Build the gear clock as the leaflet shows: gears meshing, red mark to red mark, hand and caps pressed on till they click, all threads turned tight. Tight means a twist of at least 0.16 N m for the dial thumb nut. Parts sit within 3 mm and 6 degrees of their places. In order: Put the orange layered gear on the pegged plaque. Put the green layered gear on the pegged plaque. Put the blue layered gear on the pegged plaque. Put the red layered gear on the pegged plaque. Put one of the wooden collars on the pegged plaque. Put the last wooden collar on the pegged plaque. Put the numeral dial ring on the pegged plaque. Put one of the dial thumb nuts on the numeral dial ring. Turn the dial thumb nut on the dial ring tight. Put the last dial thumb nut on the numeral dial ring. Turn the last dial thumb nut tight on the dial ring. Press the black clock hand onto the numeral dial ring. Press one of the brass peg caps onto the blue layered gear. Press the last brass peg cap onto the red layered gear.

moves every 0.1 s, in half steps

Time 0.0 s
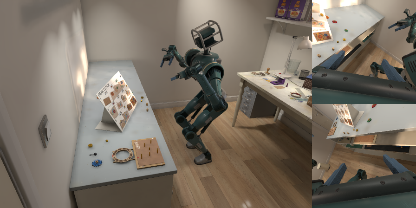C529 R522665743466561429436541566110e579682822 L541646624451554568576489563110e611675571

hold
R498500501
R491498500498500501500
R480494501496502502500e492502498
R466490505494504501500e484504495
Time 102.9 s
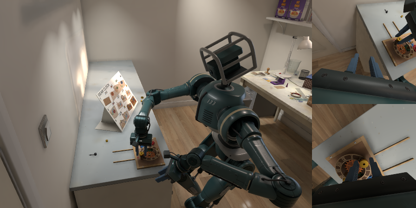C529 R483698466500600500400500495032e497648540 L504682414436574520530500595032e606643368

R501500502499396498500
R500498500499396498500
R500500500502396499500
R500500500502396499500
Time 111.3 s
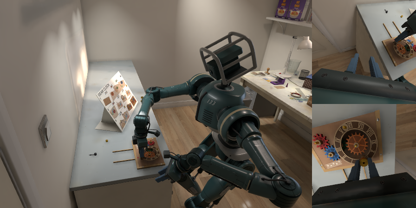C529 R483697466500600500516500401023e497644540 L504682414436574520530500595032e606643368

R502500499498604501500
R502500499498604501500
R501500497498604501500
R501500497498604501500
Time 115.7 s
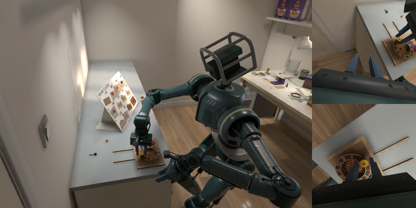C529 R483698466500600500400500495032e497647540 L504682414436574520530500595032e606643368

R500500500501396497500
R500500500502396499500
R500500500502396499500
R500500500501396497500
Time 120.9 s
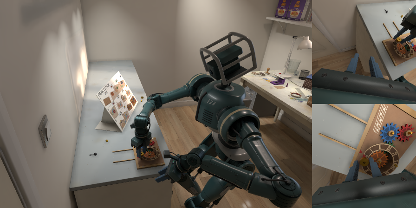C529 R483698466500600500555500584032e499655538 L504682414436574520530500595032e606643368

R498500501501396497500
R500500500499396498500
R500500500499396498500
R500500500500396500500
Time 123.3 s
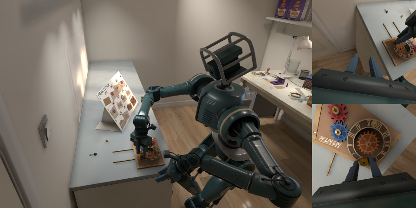C529 R483697466500600500587500450032e496642540 L504682414436574520530500595032e606643368

R500500500500442500488
R500500500500496500500
R500500500500548500500
R500500500500580500500
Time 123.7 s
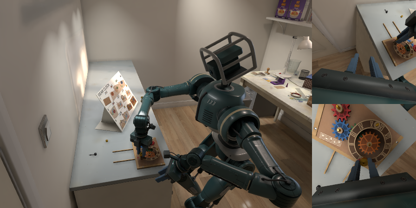C529 R483697466500600500582500443023e496642540 L504682414436574520530500595032e606643368

R500500500499596503490
R500500500499602503490
R500500500498602501490
R500500500498602501500
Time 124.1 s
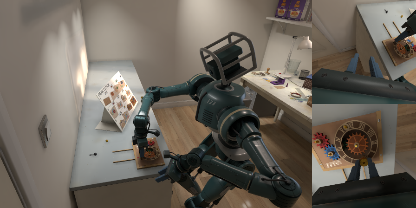C529 R483698466500600500519500402022e496643540 L504682414436574520530500595032e606643368

R502500499499598503500
R501500497498582501500e502514499
R501500497498560501500
R501500497500532500500
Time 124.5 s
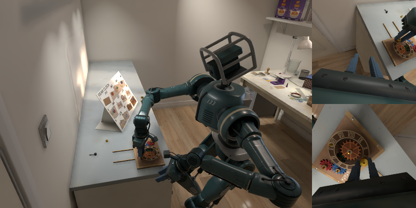C529 R483698466500600500464500407022e497645540 L504682414436574520530500595032e606643368

R501500497500510500500
hold
hold
R501500497498530501500
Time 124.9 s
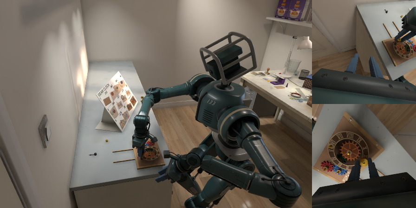C529 R483698466500600500459500409022e497645540 L504682414436574520530500595032e606643368

R501500497498558501500
R501500497498568501500
R501500497498570501500
R501500497498568501500
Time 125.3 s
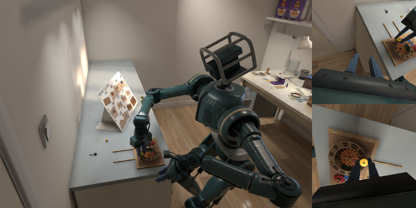C529 R483698467501600500419501441022e497646540 L504682414436574520530500595032e606643368

R500500496499568503500
R500500496499570503500
R500500496497570504500
R500500496497568504500
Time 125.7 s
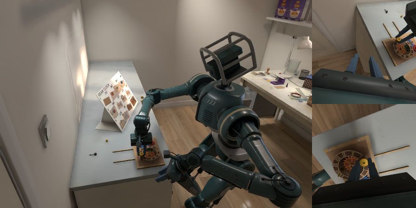C529 R483698467500600501400500491022e497647540 L504682414436574520530500595032e606643368

R500500496496568502500
R500500496498570501500
R500500496499570503500
R498500496499568503500
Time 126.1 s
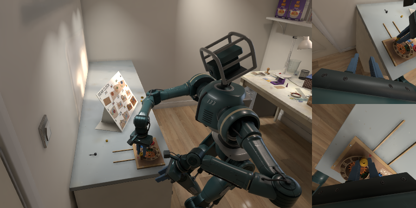C529 R483698467500600501410500543022e497648540 L504682414436574520530500595032e606643368

R498500496499568503500
R498500496497570504500
R498500496497570504500
R498500496499570503500
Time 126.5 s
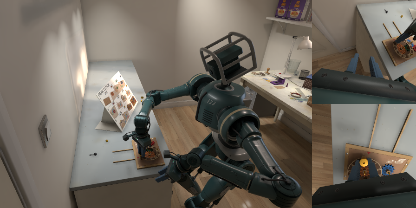C529 R483698467500600500444500583022e497649540 L504682414436574520530500595032e606643368

R498500496499570503500
R498500496499570503500
R498500496499566503500e504514495
R500500500500494500500
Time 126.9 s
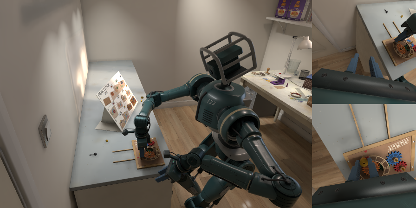C529 R483698466500600501484499599023e498651539 L504682414436574520530501595032e606643368

hold
hold
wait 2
R500500500500504500500
R500500500500512500500
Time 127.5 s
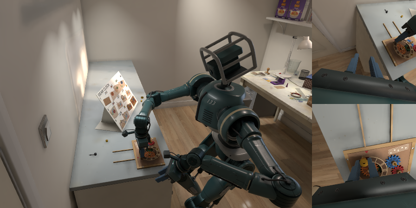C529 R483698467500600500473500596022e498651540 L504682414436574520530500595032e606643368

R500500500500516500500
R500500500500516500500
R499500498500512500500
hold
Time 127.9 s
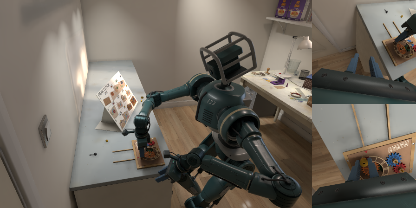C529 R483698467501600500481500598022e498651540 L504682414436574520530500595032e606643368

hold
R499500498500504500511
hold
hold
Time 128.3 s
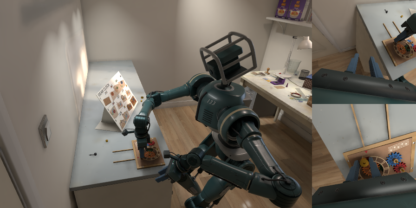C529 R483698466501600500483500598033e498651539 L504682414436574520530500595032e606643368

hold
R500492500
R500478500
R501460502
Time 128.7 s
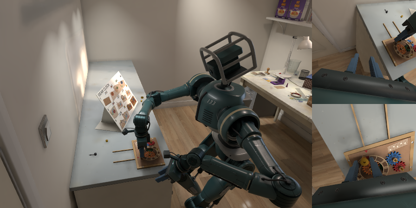C529 R483695466501600500483500599033e498650539 L504682414436574520530500595032e606643368

R501444506
R502448524500502500500e489462526
R506472554500506500500e485466558
R508492579500508500500e488486579
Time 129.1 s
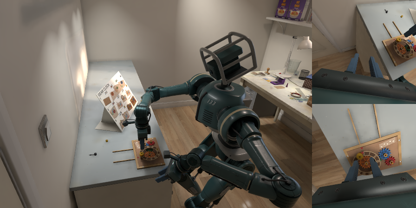C529 R484686472500600500485500599033e496643546 L504682413436574520530500595032e606643368

R510502595500510500500
R512506603499512498500
R512506607501512497500
R512506607502512499503
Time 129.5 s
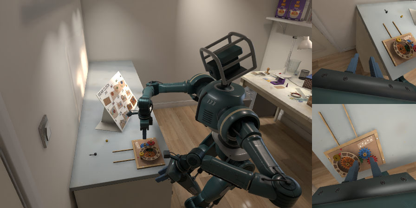C529 R486686495500600500494500600033e496645568 L504682414436574520530500595032e606643368

R511506605502512499500
R511504605501512497500
R511504605501512497500
R511506605502510499500
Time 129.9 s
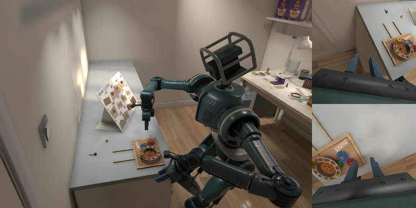C529 R488687518500600500503500600036e503646591 L504682414436574520530500595032e606643368

R511506605500510500500
R511504605500512500500
R511504605502512499500
R510504604501512497503
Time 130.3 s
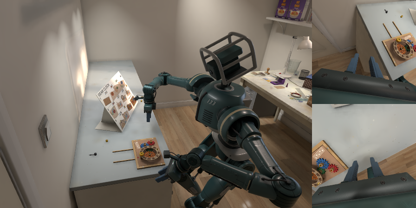C529 R490688542500600500512500599036e518644611 L504682414436574520530500595032e606643368

R513504604499512498500
R511504605500512500500
R510504604502512499500
R510504604500510500500
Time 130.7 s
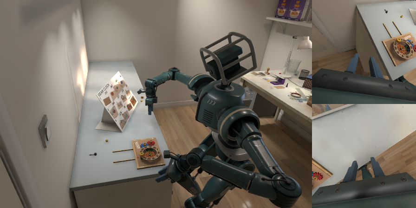C529 R492689565500600500521500598039e537640625 L504682414436574520530500595032e606643368

R508504604500510500500
R504504605500512500500
R498506606500512500500
R493504606502512499500
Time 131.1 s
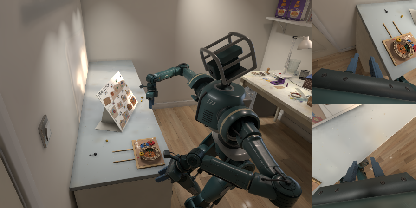C529 R493690588500600499529501596039e555633632 L504682414436574520530500595032e606643368

R488504604502512499500
R482504602500512500503
R478506603500512500500
R473506603503512501500
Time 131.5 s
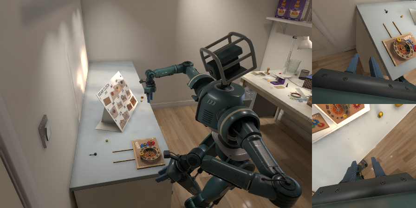C529 R489691612501600499538500593042e561631633 L504682414436574520530500595032e606643368

R467504599503512501500
R461504598501512502500
R459504597501512502500
R460504594502512499500
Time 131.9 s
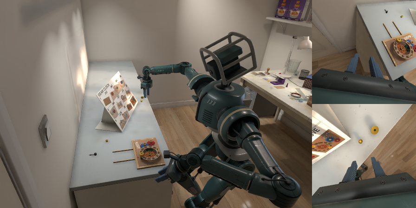C529 R481692634500600499546501589042e556633632 L504682414436574520530500595032e606643368

R459504590502510499500
R464504573503508501500
R475502550503506501500
R485500526
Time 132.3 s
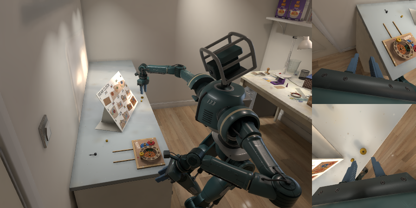C529 R474693650501600499552500585042e546637629 L504682414436574520530500595032e606643368

hold
hold
hold
R500500500
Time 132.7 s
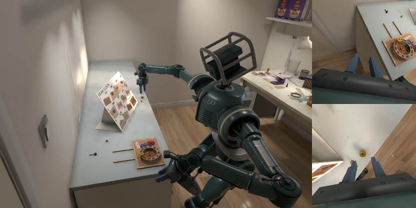C529 R473693651500600500552500585042e545638629 L504682414436574520530500595032e606643368

R498506501
R494518501
R491538500
R489556501
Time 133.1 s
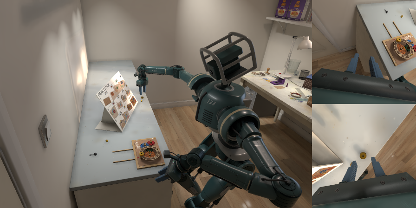C529 R472697651500600500552500585042e543639628 L504682414436574520530500595032e606643368

R491556500
R497544499
R500526500
R501510502
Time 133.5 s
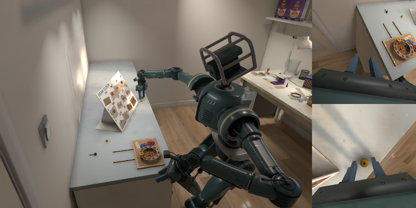C529 R471707651501600500552500585042e541641627 L504682414436574520530500595032e606643368

R500502500
hold
hold
R500498500500500500460
R500500500500500500460
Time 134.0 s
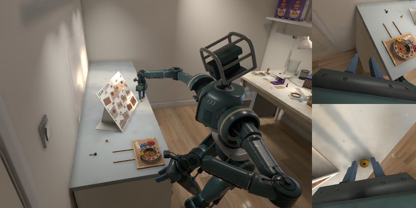C529 R471707651500600500552500585036e541641627 L504682414436574520530500595032e606643368

R500500500500500500464
hold
hold
hold
R500492500
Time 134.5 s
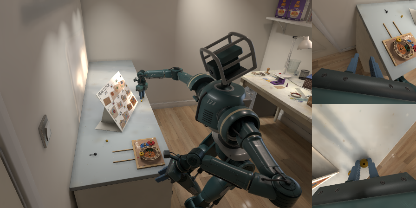C529 R471707651500600500552500585022e541641627 L504682414436574520530500595032e606643368

R500476500
R502456495
R504434486500496500500
R513436466500488500500
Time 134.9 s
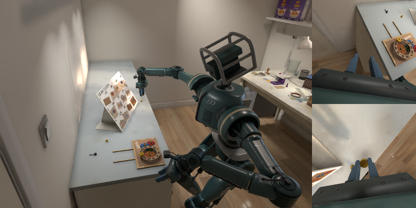C529 R471698650500600500551500586022e543639628 L504682414436574520530500595032e606643368

R527458436498476501500
R535482413497468499500
R539494402499466498500
R538498398499464498500
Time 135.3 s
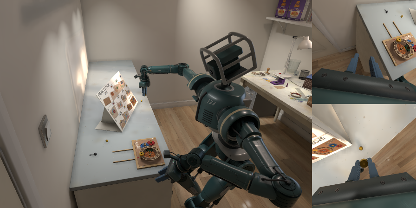C529 R478692633500600501531499595022e554633632 L504682414436574520530500595032e606643368

R537500396497462499500
R535500395497462499500
R532498394497464499500
R529498394497464499500
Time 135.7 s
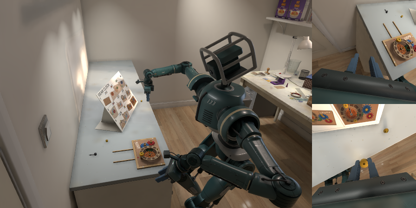C529 R486691610499600501503499600022e558631633 L504682414436574520530500595032e606643368

R527498393497462499500
R522500393499462498500
R519500392499464498500
R517498391499464498500
